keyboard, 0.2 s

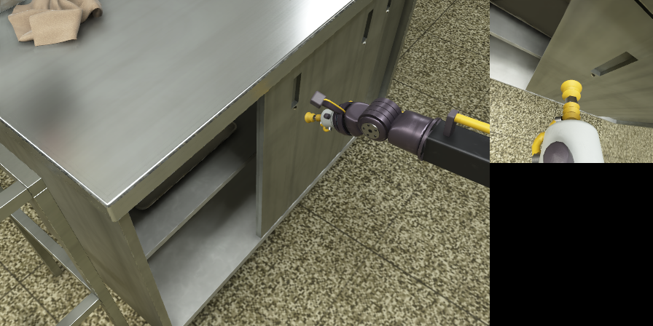R 134 758 739, -62 54 57, 17 -61 77, 40. Camera 1511, -1 78 63, 100 1 0

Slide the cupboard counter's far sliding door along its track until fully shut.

> a8 f25 w16 i5 j6
